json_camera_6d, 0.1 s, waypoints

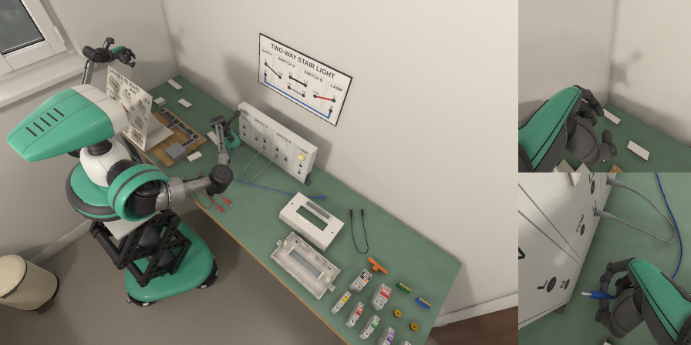R -127 -168 1483, -4 -2 100, 59 81 4, 0, tips 17 35 107, 24 54 108, 7 45 62, -11 43 55, -22 42 50. L -634 -571 1405, 61 27 75, 20 86 -47, 14, tips 17 -26 107, 17 -67 108, 6 -43 74, -10 -40 66, -22 -39 60. Base. Camera 1146, 2 -59 -80
{"right": {"position": [-0.127, -0.168, 1.483], "rotation": [0.806, -0.591, 0.025, 0.590, 0.806, 0.039], "gripper": 0.000, "thumb": [0.017, 0.035, 0.107], "index": [0.024, 0.054, 0.108], "middle": [0.007, 0.045, 0.062], "ring": [-0.011, 0.043, 0.055], "little": [-0.022, 0.042, 0.050]}, "left": {"position": [-0.634, -0.571, 1.405], "rotation": [0.770, -0.437, -0.465, 0.202, 0.858, -0.471], "gripper": 0.014, "thumb": [0.017, -0.026, 0.107], "index": [0.017, -0.067, 0.108], "middle": [0.006, -0.043, 0.074], "ring": [-0.010, -0.040, 0.066], "little": [-0.022, -0.039, 0.060]}, "base": [0.000, 0.000, 0.000]}

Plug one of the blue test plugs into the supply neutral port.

{"right": {"position": [-0.126, -0.169, 1.482], "rotation": [0.805, -0.593, 0.022, 0.592, 0.805, 0.044], "gripper": 0.000, "thumb": [0.020, 0.041, 0.104], "index": [0.020, 0.048, 0.105], "middle": [0.007, 0.044, 0.063], "ring": [-0.010, 0.042, 0.056], "little": [-0.021, 0.041, 0.052]}, "left": {"position": [-0.634, -0.570, 1.404], "rotation": [0.773, -0.442, -0.456, 0.210, 0.856, -0.473], "gripper": 0.015, "thumb": [0.017, -0.026, 0.107], "index": [0.017, -0.068, 0.108], "middle": [0.006, -0.044, 0.074], "ring": [-0.010, -0.040, 0.066], "little": [-0.021, -0.039, 0.059]}, "base": [0.000, 0.000, 0.000]}
